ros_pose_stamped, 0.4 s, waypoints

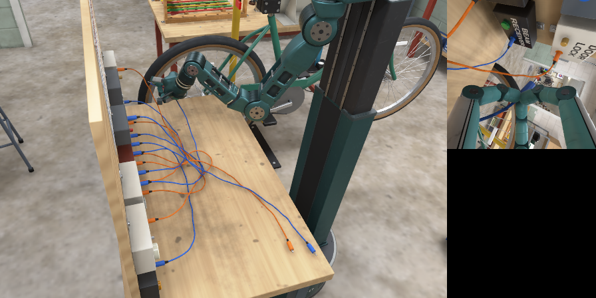R 500 -328 185, 35 -84 -41, -9 -46 88, 2, tips 0 -10 136, 5 3 134, -9 5 136. Base. Camera 796 858 938, -33 -67 -66, -91 41 5
pose: {position: {x: 0.4998, y: -0.3277, z: 0.1851}, orientation: {x: 0.836, y: 0.057, z: 0.176, w: 0.516}}
gripper: {position: 0.0015}
thumb: {thumb_x: 0.0000, thumb_y: -0.0102, thumb_z: 0.1361}
index: {index_x: 0.0053, index_y: 0.0031, index_z: 0.1335}
middle: {middle_x: -0.0094, middle_y: 0.0054, middle_z: 0.1364}
base: {forward: 0.0000, left: 0.0000, turn_left: 0.000}

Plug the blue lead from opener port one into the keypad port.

pose: {position: {x: 0.5549, y: -0.2991, z: 0.2096}, orientation: {x: 0.783, y: 0.262, z: 0.157, w: 0.542}}
gripper: {position: 0.0000}
thumb: {thumb_x: 0.0000, thumb_y: -0.0042, thumb_z: 0.1320}
index: {index_x: 0.0007, index_y: 0.0003, index_z: 0.1297}
middle: {middle_x: -0.0006, middle_y: 0.0005, middle_z: 0.1292}
base: {forward: 0.0001, left: 0.0000, turn_left: 0.000}
